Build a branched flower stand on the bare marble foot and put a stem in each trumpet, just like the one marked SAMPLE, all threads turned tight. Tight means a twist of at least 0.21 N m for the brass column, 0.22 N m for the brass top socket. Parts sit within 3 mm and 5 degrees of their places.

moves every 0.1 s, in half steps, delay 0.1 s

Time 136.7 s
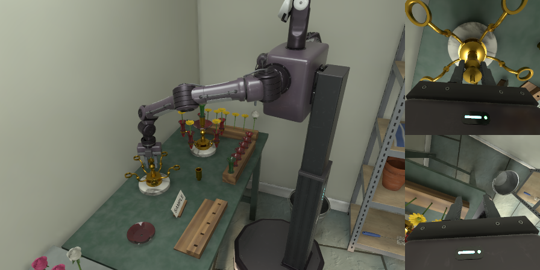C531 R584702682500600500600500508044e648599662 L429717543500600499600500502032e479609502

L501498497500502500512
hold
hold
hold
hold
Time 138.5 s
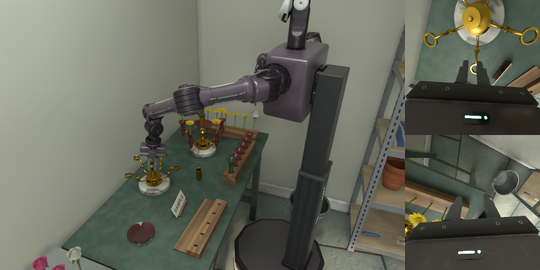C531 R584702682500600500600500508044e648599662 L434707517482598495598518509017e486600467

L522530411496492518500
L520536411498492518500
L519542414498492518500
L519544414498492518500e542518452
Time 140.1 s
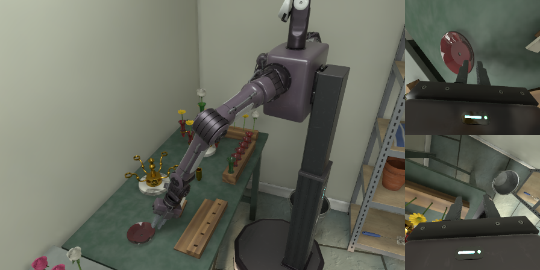C531 R584702682500600500600500508044e647599663 L441738465449585486582553521017e501610448

hold
L502500499
hold
hold
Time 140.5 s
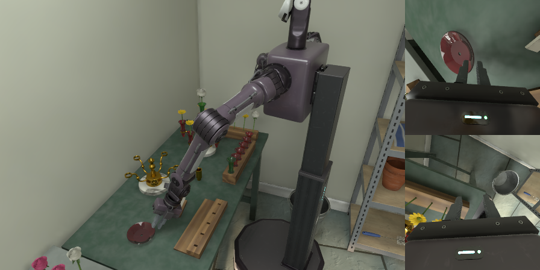C531 R584702682500600500600500508044e647599663 L441738465449585486582553521017e501610449

hold
L495510498
L488520496
L488524496
L490520497
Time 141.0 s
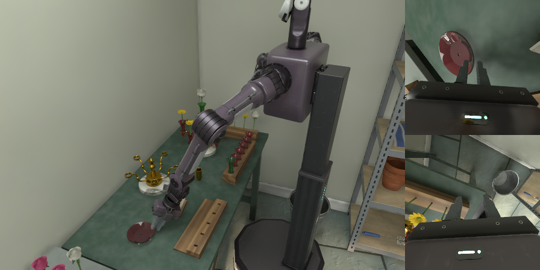C531 R584702682500600500600500508044e647599663 L439741465449585486582553521017e499612450

L495510498
hold
hold
L502498499500500500483
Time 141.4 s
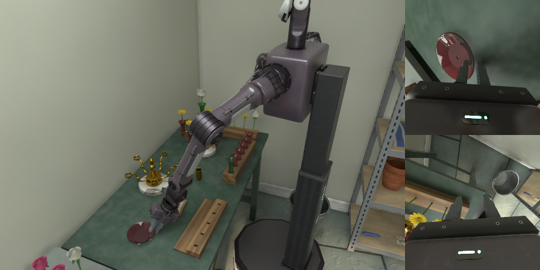C531 R584702682500600500600500508044e647599663 L438743465449585486582553521017e498614453

hold
hold
hold
hold
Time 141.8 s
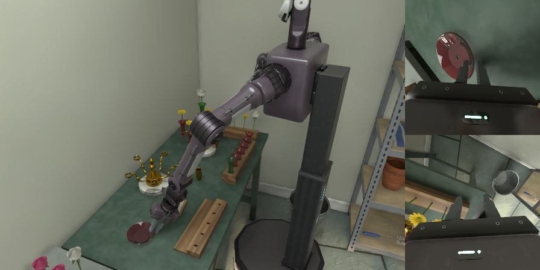C531 R584702682500600500600500508044e647599663 L438743465449585486582553521009e498614453

hold
hold
hold
hold
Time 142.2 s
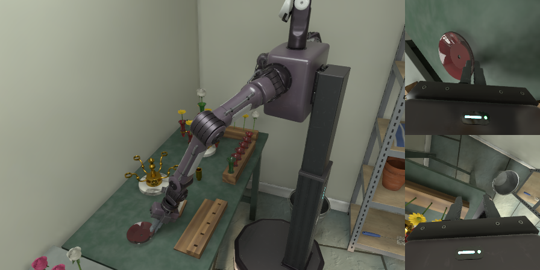C531 R584702682500600500600500508044e647599663 L437743464447584486581555522006e498614452

L503498501497500510500
L500490500494500524500
L502484499493502528500
L502476506493502528500e509512495
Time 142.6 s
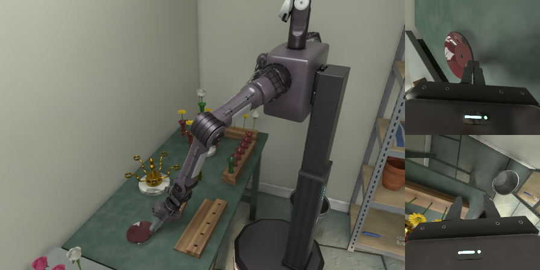C531 R584702682500600500600500508044e647599663 L437741465435574483571568519003e498616453

L502454523495506521500e511494485
L504436544497510510500e511472479
L503428565500512504500
L503428576499514503500
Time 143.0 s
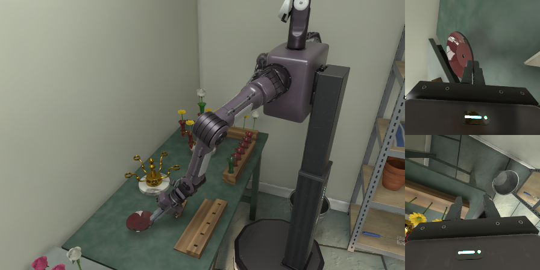C531 R584702682500600500600500508044e647599663 L437728474427566486565575513003e501611448

L502430580499516503500
L503432582501516502500
L504434584500518500500
L503436587500518500500
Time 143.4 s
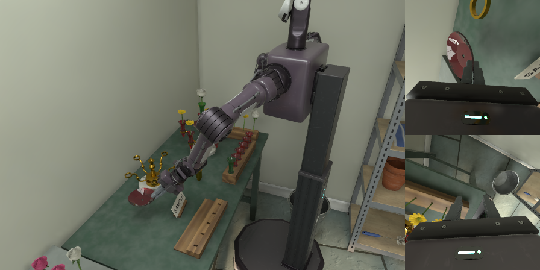C531 R584702682500600500600500508044e647599663 L438715490425566493566575505003e504607445

L504440590501518502500
L505448594501518502500
L504452597500520500500
L504452597500520500500
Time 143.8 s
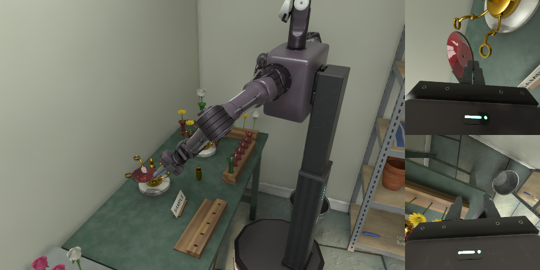C531 R584702682500600500600500508044e647599663 L438701513425566506566575494003e503606446

L505454599502520499500e470498528
L504460597503520501500
L504476584501516502500
L507496566500512500500
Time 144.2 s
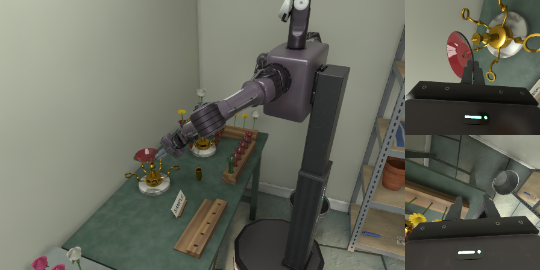C531 R584702682500600500600500508044e647599663 L439694532427566516564575486003e498606450

L503514537500508500500
L502524512
L503516501
L501504497
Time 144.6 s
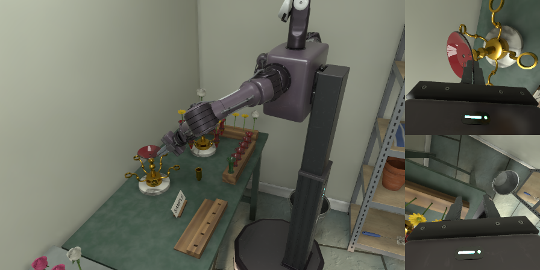C531 R584702682500600500600500508044e647599663 L440697540428566519564575483003e493608457

hold
hold
L505504496
L505508496503500501500
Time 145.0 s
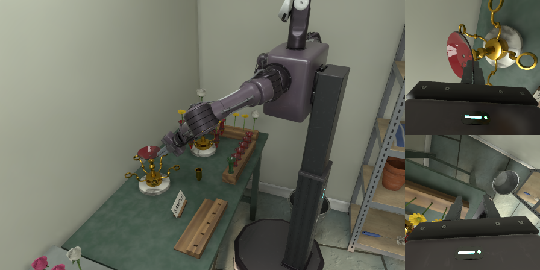C531 R584702682500600500600500508044e647599663 L440698540428566519564575483003e493609457

L503510497
L503512497
L503514497
L502514499
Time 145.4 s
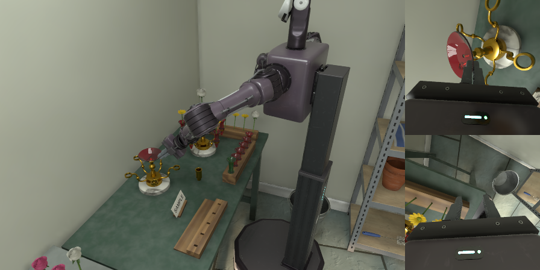C531 R584702682500600500600500508044e647599663 L440701539427566520564575484003e493610457

L502514499
L501512497500500500500
L501506497
hold
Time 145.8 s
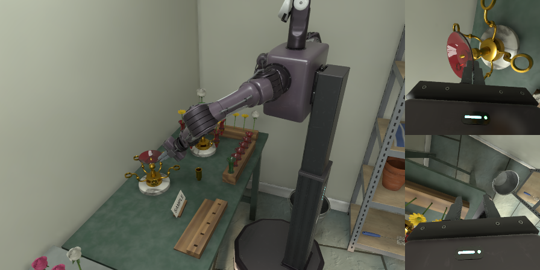C531 R584702682500600500600500508044e647599663 L440704539427566520564575483003e492611459

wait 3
L501500497
hold
hold
L501502497500500500513
hold
hold
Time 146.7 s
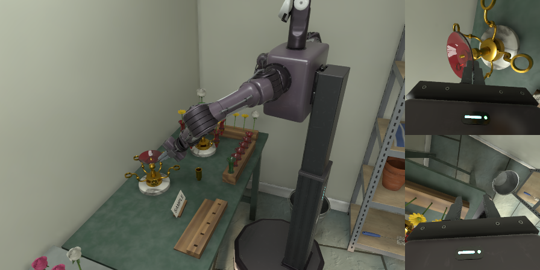C531 R584702682500600500600500508044e647599663 L440704539427566520563576484003e492611459

hold
hold
hold
L511490496
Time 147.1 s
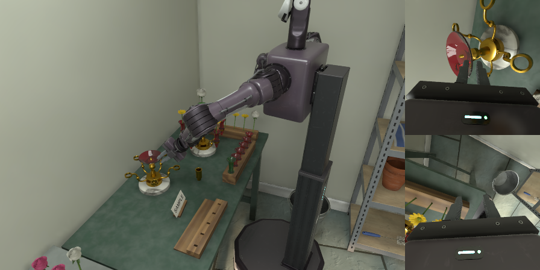C531 R584702682500600500600500508044e647599663 L440704539427566520564575483016e492611459

L527476492
L536470489505496496537
L538478488512484491500
L537492490522472485500
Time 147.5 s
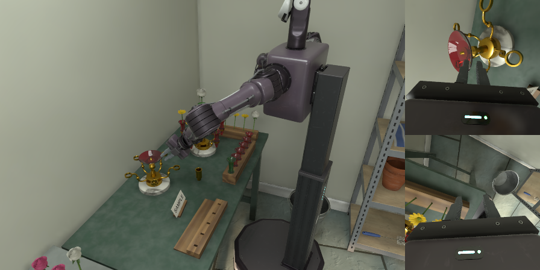C531 R584702682500600500600500508044e647599663 L447699537429567519567574490016e495609454

L534506494531462480500
L531514497536456476500
L531516497537454473500
L531514497535454474500
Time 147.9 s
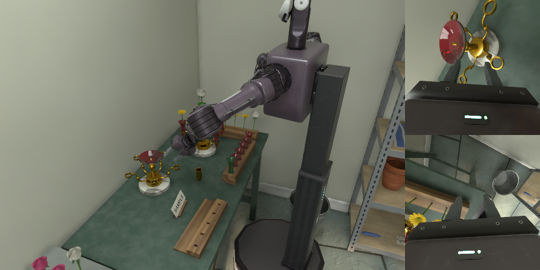C531 R584702682500600500600500508044e647599663 L454702537436575516575558531053e496610454

L531514497536452476500
L532514499534450477500
L530514500531448475500
L527516503530448476500
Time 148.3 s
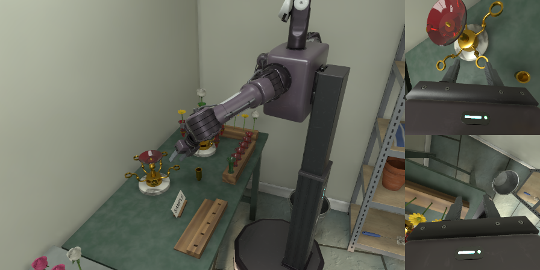C531 R584702682500600500600500508044e647599663 L461705537445582513564531570053e495612456

L525516504528446477500e486512525
L527514505526446478500
L527512505526446478500
L527514505524444478500
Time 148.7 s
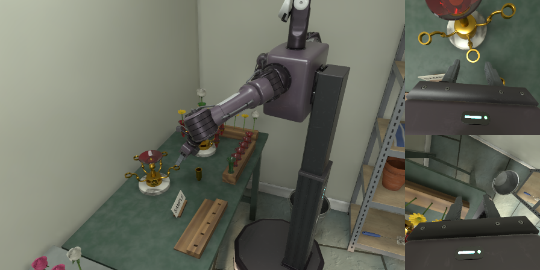C531 R584702682500600500600500508044e647599663 L466708538455589511533505594053e493615459

L526514505523444481500
L526514507520442480500
L525514510518440480500
L523514511516440481500
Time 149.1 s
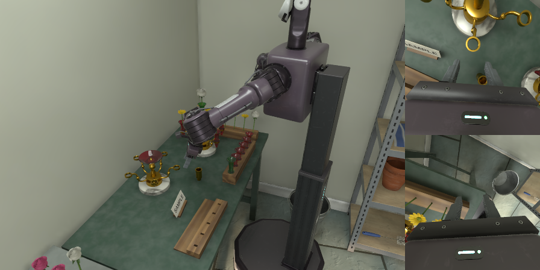C531 R584702682500600500600500508044e647599663 L472711540465594507489488599053e491620464

L523514511515442482500
L524512512515442482500
L524512512514440480500e491512527
L522512513510438481500
